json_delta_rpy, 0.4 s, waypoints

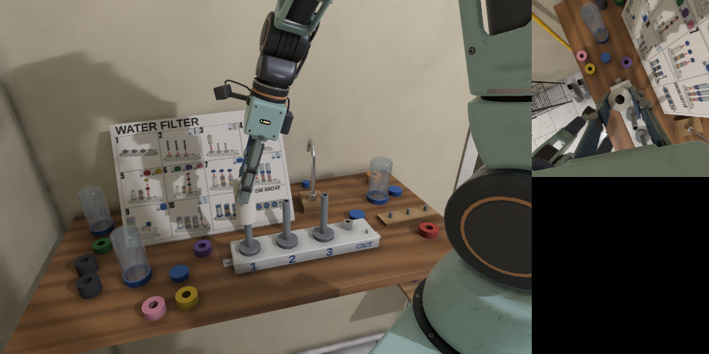R 459 -5 1049, 20 24 -95, 77 -64 0, 40. Base. Camera 0 335 1367, 67 -58 -47, -68 -74 -5

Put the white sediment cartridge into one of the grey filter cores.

{"arm": {"position": {"x": -0.6, "y": 0.0, "z": -62.6}, "rotation": {"roll": -0.1, "pitch": 0.0, "yaw": 0.0}, "grip": 0.22}, "base": {"forward": -0.1, "left": -0.2, "turn_left": 0.0}}
